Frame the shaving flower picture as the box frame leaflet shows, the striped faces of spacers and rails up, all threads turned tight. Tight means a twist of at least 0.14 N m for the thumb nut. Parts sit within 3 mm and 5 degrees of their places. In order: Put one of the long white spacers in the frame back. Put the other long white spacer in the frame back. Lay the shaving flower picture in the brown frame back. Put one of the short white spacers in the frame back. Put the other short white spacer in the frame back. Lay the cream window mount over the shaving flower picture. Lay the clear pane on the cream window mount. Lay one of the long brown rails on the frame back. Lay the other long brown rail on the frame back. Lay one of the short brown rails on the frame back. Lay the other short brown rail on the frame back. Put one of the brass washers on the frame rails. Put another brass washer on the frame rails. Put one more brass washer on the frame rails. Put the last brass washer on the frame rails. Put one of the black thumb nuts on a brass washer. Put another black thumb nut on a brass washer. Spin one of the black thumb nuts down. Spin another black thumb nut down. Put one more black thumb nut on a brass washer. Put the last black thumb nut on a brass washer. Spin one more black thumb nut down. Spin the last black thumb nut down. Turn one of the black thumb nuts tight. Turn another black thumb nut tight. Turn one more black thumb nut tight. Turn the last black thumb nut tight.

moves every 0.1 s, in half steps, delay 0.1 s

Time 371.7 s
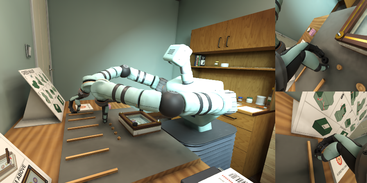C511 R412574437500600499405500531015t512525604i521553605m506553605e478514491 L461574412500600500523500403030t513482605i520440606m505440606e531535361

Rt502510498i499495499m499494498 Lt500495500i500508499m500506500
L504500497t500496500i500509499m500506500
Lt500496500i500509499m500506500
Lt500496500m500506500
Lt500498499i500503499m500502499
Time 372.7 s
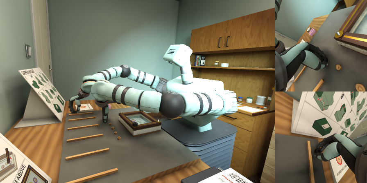C511 R412574437500600499405500531015t513525605i521553605m505552605e478514491 L461574412500600500523500403015t513475604i521447606m506448605e531535361

hold
hold
R504482499 L504484499
R508466499 L508468499
R531456492500504500500 L527452493
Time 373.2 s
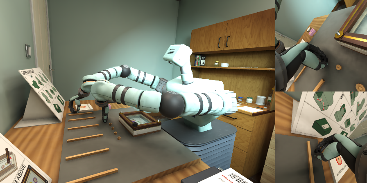C511 R412573437500600499405500531015t513525605i521553605m505552605e478514491 L461573412500600500523500403015t513475604i521448606m505448605e531534361

R560456483502508500500 L551446487500498500500
R587462473502512500500 L572440481500496500500
R606470467500514500500t500510497m500496498 L589442476500496500500
R616474465500516500500 L603462472500496500500
R618474465502518498500 L611482470502494498500
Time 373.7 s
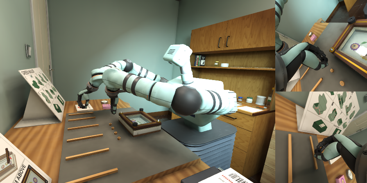C511 R429563431499600499408500539015t513525605i521553605m505552605e482503490 L475559408499600499525500403015t513475604i521448606m505448605e540527347

R617474463502518498500 L613494470502494498500
R617476463500516498500 L614498470500496498500
R618476465500516498500e527480457 L614498470500496498500
R616476467502516498500e528484452 L611496472500494498500
R604484469502516498500 L599496474
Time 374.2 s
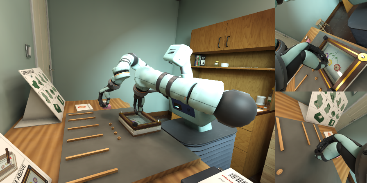C511 R461557421499600499415500553015t512525604i521553605m505553605e490493481 L506558399498600500530500405015t513475604i521448606m505448605e564526329

R589496474500514498500 L584498479502496498500
R562510483500508498500 L560502485
R533516492500504498500 L539506491499498496500
R512512498 L518504499
R504504501
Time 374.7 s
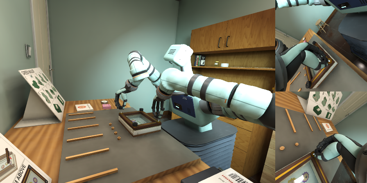C511 R481558415500600500421500561015t512525604i521553605m505553605e495492472 L526559393499600500534500406015t513475604i521448606m505448605e585525322

hold
hold
hold
hold
R499498504 L499496504
hold
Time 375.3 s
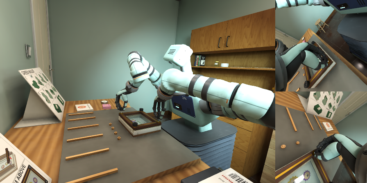C511 R481558415500600500421500561015t512525604i521553605m505553605e495492472 L526558393500600500534500406015t513475604i521448606m505448605e584525322

hold
L501498504
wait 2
R501502504 L501500504
R499508506 L501506504
R499508506 L501506504
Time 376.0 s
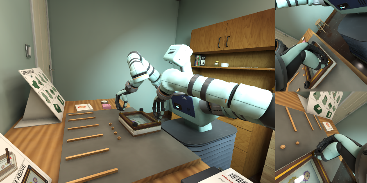C511 R481559415500600500421500561015t512525604i521553605m505553605e495493472 L526559394500600500534500406015t513475604i521448606m505448605e584525322

R498504502 L500504502
R500500502 L500502502
R503500506 L503500504
hold
R502500502 L503498504
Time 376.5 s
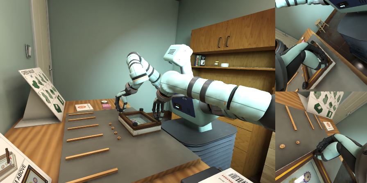C511 R481561416500600500421500561015t512525604i521553605m505553605e494493472 L526561394500600500534500406015t513475604i521448606m505448605e584526322

L502500502
R502500500 L500500500
R500498502 Li498507497m501505498
R498498502 L498498502
R501500504 L501500504
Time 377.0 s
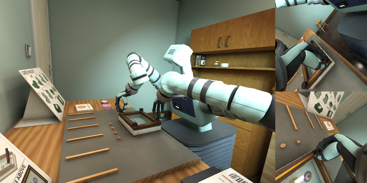C511 R481561415500600500421500561015t512525604i521553605m505553605e494494471 L526561394500600500534500406014t513475604i521448606m505448605e584526322

hold
R500500502 L500500502
hold
hold
Rt500511497i498494498
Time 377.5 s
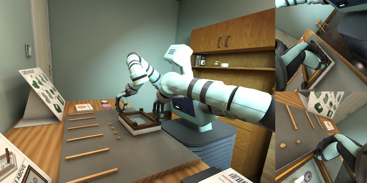C511 R481562415500600500421500561015t512525604i521552605m505553605e494494471 L526562394500600500534500406015t513476604i520448605m506448605e584526322

R500500502500508500500 L502500502500508500500t501488497
R500500502500546500500 L502500500500546500500
R501498504500586500500t501511497 L502500500500584500500
R500500502500602500500 L500500502500602500500i499508498m499506498
R500500502500604500500 L500500502500606500500
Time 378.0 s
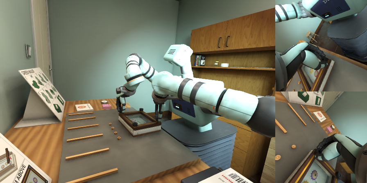C511 R481562415500600500455500589015t511525604i520552605m505553605e495496466 L526562394500600500491500400015t513474604i520447605m506447605e577528323

R501498504500606500500 L502500502500608500500
R503498504500606500500t503512497 L502500502498608500500
R502500502500606500500e465552506 L500500502498606500500e428462551
R502500502500606500500 L500500502498606500500
R503500504500606500500 L502500502498606500500
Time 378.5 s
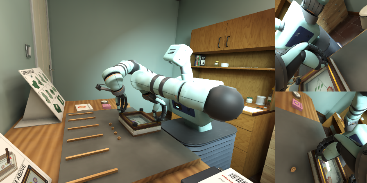C511 R481562415499600500552501585015t511526604i520553605m505553605e492506462 L526562394499600501411500455014t513474604i521448606m505448605e556525334

R503500504500606498500 L502500502498608500500
R500500502498606498500 L500500502498608500500
R500500502498606500500 L500498502498606500500
R502500502500606500500 L502500502498606500500
R500500502498606498500 L502500500498606500500
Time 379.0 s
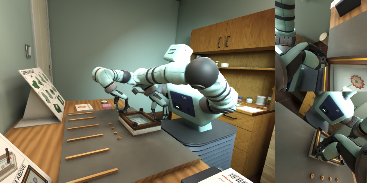C511 R481562416499600501600501502015t511526604i520553605m505553605e478523479 L526562394499600500414499552014t513475604i521448606m505448605e547507349

R500498502498608498500 L500498500500608500500
R500498500498600498500t502508498i499495499m500496499 L500500502500600500500t500491497i498506498m500504498
R502498500498562498500t501503500i500498500m500498500 L500500500498562500500t500497499i499502499m500502499
R500498500498522500500t500499500i500501500m500501500 L500498500498522500500t500501500i500499500m500499500
Rt500499500 L500500500500504500500t500501500m500499500
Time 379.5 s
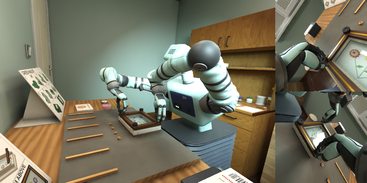C511 R481562416500600500572500431016t511525605i520553606m505554605e473533500 L526562394500600500476500597016t513476604i520447605m505447605e551494356

R500500500498494500500t500498500i500502500m500502500 L502500500500494500500t500502500i500498500m500498500
R502498502500456500500t500497500i500502500m500502500 L502498502500456500500t500502500i500497500m500498500
R502498502500414502500t501494500i500506500m500506500 L502498502500414500500t500506500i500493500m500493500
R502498498500396502500t501493500i499508500m500508500 L502498500500398500500t500507500i500491500m500490500
R504496497500394500500t502494500m500508500 L502498500500396502500
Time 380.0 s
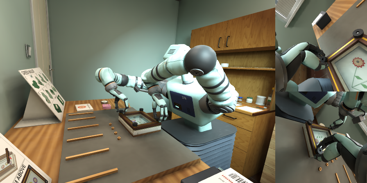C511 R481563416500600500595500468025t511521605i520558606m505559605e474531492 L526562394500600500437500578025t513480604i521442606m505442605e548497355

R506494499500394500500i500503500m500503500 L504498499500394502500i500497500m500496500
R506494501500394502500 L504498499500394500500
R504496501500394502500 L504498499500396500500m500501500
R504496501500394502500 L502498502500396500500i499500500
R504496501501394504500 L502498502500394500500
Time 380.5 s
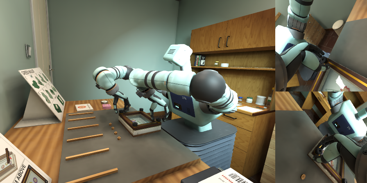C511 R481562415501600499578500563034t513516605i520563606m505563605e483515469 L526562394499600500401499488035t513484604i521437606m505437605e549515342

R503496504501394504500 L502498502500394500500
R503496504500392502500 L502498502500394500500
R503498504500394500500 L502498502500396500500
R503498504500394500500 L502498502500396500500
R501498504500394502500 L501498504500394500500
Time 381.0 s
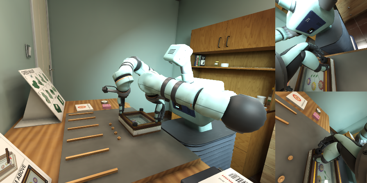C511 R481562415500600500487500599034t513516605i520563606m505563605e495501462 L526562393499600500458499409035t513484604i520437606m505437605e565529328

R501496504500396502500e490480538 L501498504500394500500
R503496504500404500500 L501498504500402500500
R502496502500440500500 L501496504502440500500
R500496502 L501496504502480500500
hold
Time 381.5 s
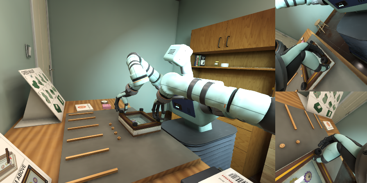C511 R481562415499600500421499561034t513516605i520563606m505563605e494494471 L526562394500600500534500406035t513484604i520437606m505437605e584528322

hold
R501498504t500504500i500496500m501497500 L502498502t500498500i500503500m500503500
Rt500506500i500494500m501495500 Lt500495500i500506500m500505500
Rt500506500i500494500m500495500 Lm500505500
R500498502498500498500t500505500i500494500m500495500 Lt499496500i500506500m500505500
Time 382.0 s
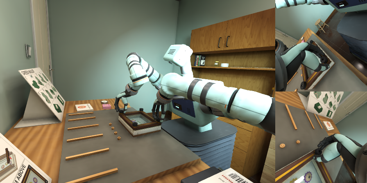C511 R481562415500600500421499562027t513520605i520559606m506560605e494494471 L526562394500600500534500406029t513482604i520441606m505440605e584528322

Rt500505500i500494500m500495500 L500498502t499496500i500506500m500505500
R500498502500500500500t500504500i500494500m500495500 Lt500496500i500506500m500505500
Rt500502500i500494500m500495500 Lt500496500i500506500m500505500
Rt500499500i500497500m500495500 Lt500496500i500501499m500505500
Rt500505499i499497499m500498499 Lt500496500i500500499m500501499
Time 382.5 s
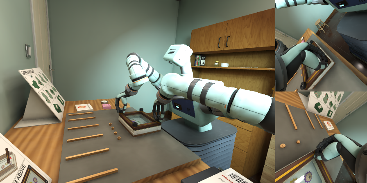C511 R481562415500600500421500562017t513523605i521552606m506554606e494495471 L526562394500600500534500406017t513477604i520447606m505447606e584528322

R502498502500508500500t501510497i499496498m500497498 L502498502498506500500t500497499i500505499m500502499
R502498502500546500500t501515495i499494497m499496497 L502498500498544500500t501493498i499508499m500504498
R503498504500584500500t501514496 L500498502500586500500t501492497i499508498
R500498502500602500500i499493498m500494498 L500498502500602500500m500505498
R500496502500606500500 L500498502500606500500t500491498i499507498m500505498
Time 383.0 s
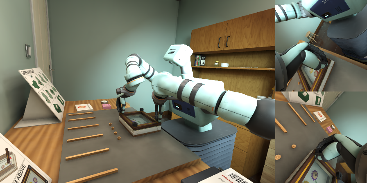C511 R481562415500600500455500589015t512525604i521551605m505554605e495496466 L526562393500600500491500400015t513475604i520448606m505448605e577530323

R501496504500604500500t503512497i498493498 L500498502500606500500t500490498i499508498
R501498504500604500500 L501496504498606500500t500490497
R501498504500604500500 L501496504498606500500i498508497m500506498
R502498502498604500500e454558524 L502498502500606500500e460478527
R502498502498604500500 L502498502500606502500e451440555
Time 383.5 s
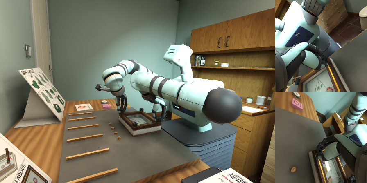C511 R481562415500600500560501580015t512526604i520552606m506554605e489509464 L526562393500600501407500464015t513476604i520449606m505448605e553525336

R501498504500606500500 L501498504498606500500
R503498506500606500500 L501496504498606500500
R503498506500606498500 L501496504498606502500
R501498504500606498500e466558581 L501498504498606502500
R501498504498606500500 L501496504498608502500
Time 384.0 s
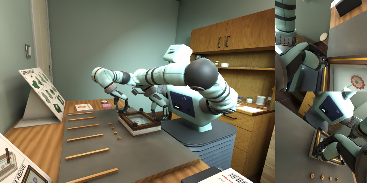C511 R481562415500600501600500491015t512526604i520552605m506554605e476527484 L526562393500600500420500560015t514475604i520448606m505449605e547504351

R503498504498606500500t504512496m499493497 L500496502500608502500
R502498502498598498500t503509498i499494499m499495498 L500498502500600500500t499492498i499506498m500503498
R502496502498560500500t501503499i500498499m500498499 L502498502500562500500t500497499i500502499m500501499
R502496502498520500500t500499500i500500499m501500500 L502496500t500501500i500499500m500499500
Rt500498500i500501500m501501500 L502496500500504502500t500501500i500499500
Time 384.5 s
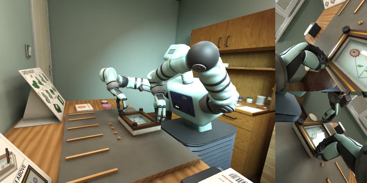C511 R481562416500600500572499431016t512525604i521553605m506555606e473535500 L526562394500600500476500597017t514476604i521447605m505448605e550494356

R502498500500492500500t500498500i500502500m500502500 L502498500500494502500t500502500i500498500m500498500
R502498500500456502500t500498500i499502500m500503500 L502498500500454500500t500502500i500497500m500497500
R502498500500416502500t500495500i500507500m500506500 L502498500500414500500t500506500i500493500m500492500
R502498500500398502500t500493500i499509500m500508500 L500498500500398500500t499507500i500491500m500491500
R504498499500394502500t501494500i500507500m500505500 L502498500500396500500t499505500
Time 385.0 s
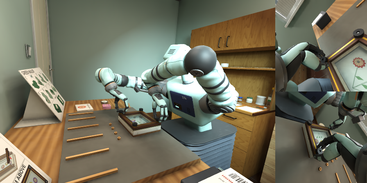C511 R481563416500600500594500467025t512521604i520558606m506559606e474532492 L526562394500600500437500578026t514480604i521442606m505442605e548498355

R506496499500392502500 L504498499500396502500i499497500e495574450
R506494499500394502500 L504498499500396502500m500499500
R506494501500394502500 L504498499500394500500
R504496501500394502500 L504498501500394500500
R502496502501394504500 L502498502500396500500
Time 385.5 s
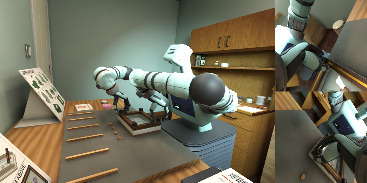C511 R481562415501600499578500563034t513516604i520563606m506563606e483516470 L526562394499600500401499488034t513484604i520438606m505437605e549517342

R503496504501394504500 L502498502500396500500
R503496506503392504500 L502498502500394500500
R501498504500392502500 L502498502500394500500
R501498504500394502500 L501498504500394500500e576516460
R503496504500396502500 L501498504500394498500
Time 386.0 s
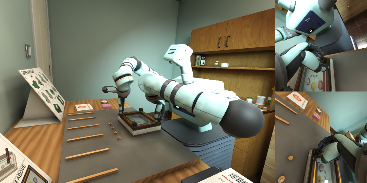C511 R481562415500600500487501599034t513516604i520563606m506563606e495501462 L526562393499600500458499409034t513484604i520438606m505437605e564532328

R501496504500396500500 L501496504500394500500
R501496504500402500500e485484543 L503496504500402500500
R503496504500440500500 L503496504502442500500
L500498502502480500500
hold
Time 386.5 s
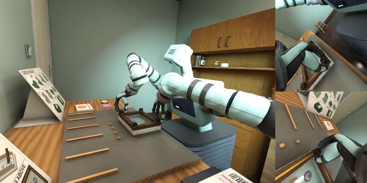C511 R481562416500600500421500561034t513516604i520563606m506563606e494494471 L526562394500600500533500406034t513484604i520438606m505437605e583530321

R500498500 L500498502
hold
R503496504498500500500
hold
Rt500506500i500494500m499494500 Lt500496501i500506500m500505500
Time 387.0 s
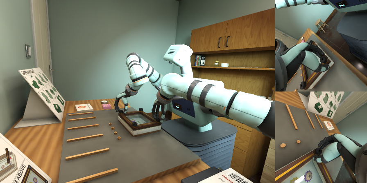C511 R481562415500600500421500561034t513516604i520563606m506563606e494495471 L526562394500600500534500406034t513484604i520438606m505437605e583530321

hold
Ri500494500m500494500 Lt500496500i500506500m500505500
Rt500505500i500494500m500494500 Lt500495500i500506500m500505500
Rt500504500i500494500m500494500 Lt500494500i500506500m500505500
Rt500504500i500494500m500494500 Li500506500m500505500
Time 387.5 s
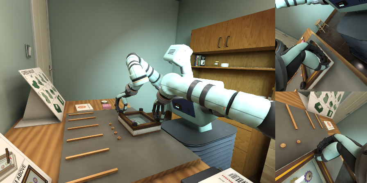C511 R481562415500600500421500561018t513524605i520555606m505555606e494495471 L526562394500600500534500406021t513478605i520446606m505444605e583530321

Rt500504500i500498499m500498499 Lt500495500i500501500m500503500
Rt500503499i499497499m500497499 Lt500495500i500500499m500499500
Rt501508497i499495498m500496497 Lt500495499i500505499m500502499
Rt501512496i499493498m500493497 Lt500492497i499508498m500505498
R501496504500524500500i499492498 L500496502498524500500t500492497m500506498
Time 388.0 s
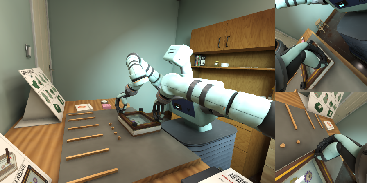C511 R481562415500600500421500561016t513525604i520553606m506553605e494495471 L526562394500600500534500406016t513475605i520447606m505445606e583530321

R501496504500568500500 L500496502498566500500t500491497i499509498m500507498
R500498502500596500500 L500498502500596500500i499508498m500506498
R500498500500604500500i498494498 L500498502500604500500t501490497
R500498502500606500500t503512497 L500498502500606500500t501488497
R502496502500606500500 L502496502500606500500t501487496i498508497m499506497
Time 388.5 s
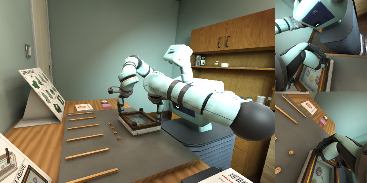C511 R481562415500600500494500600015t511525604i520552605m506553605e495501462 L526562394500600500452500412015t513475604i521449606m506447605e565532327

R502498502500604500500 L503496504498606500500
R503498504500604500500e460554515 L503498504498606502500m500506498e456480528
R503498504498606500500 L501496504500606502500e447438554
R501498504500606500500 L501496506498606500500
R501500506500606498500 L501496504498606500500
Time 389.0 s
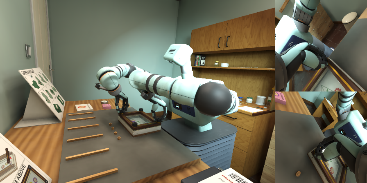C511 R481562415500600500581500558015t512525604i520552605m506552605e484516468 L526563394500600501400500494015t514475604i520449606m506448605e549518341

R503498506498606500500e452564573 L502496502498606500500
R503498506498606500500 L503496504498606500500
R503498504500606498500 L503496504498606502500
R503498504500606498500 L502498502500608502500
R503498504498606500500 L502496502500608500500
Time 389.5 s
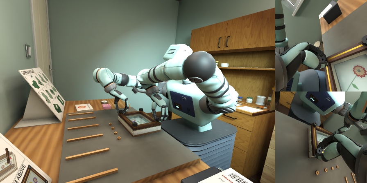C511 R481563415500600501596500471015t511525604i520552605m506553605e475529486 L526563394500600500434500575015t514475604i521448606m506448605e547502353

R502496502498582500500t502506499i500497499m499497499 L502496502500582500500t500493499i499504499m500503499
R502496502498538498500t501500500i500499500m500499500 L502496502500538500500t500499500i500499500m500500501
R502496500498508500500t500499500i500501500m500501500 Lt500501500m500499500
R502498500t500498500i499501500m500501500 Lt500501500i500499500m500498500
R502498500498476502500t500498500i499502500m500502500 L502498500500476502500t500502499i500498499m500498499
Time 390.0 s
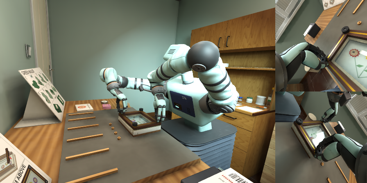C511 R481562416500600500572500430018t511524605i520554606m506555606e473535500 L526562394500600500476500597018t514477605i521447606m506447606e550494356

R502498500500432502500t500497500i500503500m500503500 L502498500500432502500t500502500i500497500m500497500
R502498500500402502500t501492500i500509499m500509499 L502498500500404500500t499508500i500490500m500492500
R504498499500396500500t501493500m500509499 L502500498500396500500t499507500e482562469
R504496499500394500500t501495500i500506500m500505500 L502498500500394500500t499505500i499494500
R506494499500392502500i500502500m500501500 L504498501502396500500
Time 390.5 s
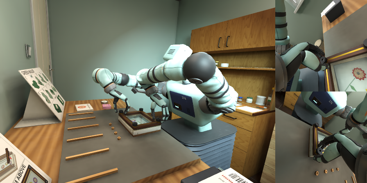C511 R481563416501600499600499508034t512516605i520563605m506564605e477525481 L526562394500600500411500546034t513484605i520437606m506438606e547507349

R506494501500394502500 L504498499500396500500
R504496501500394502500i500499500 L504498499500394500500
R504496501501394504500 L502498502500394500500
R502496502501394504500 L502498502500396500500
R503496504500394502500 L502498502500396500500
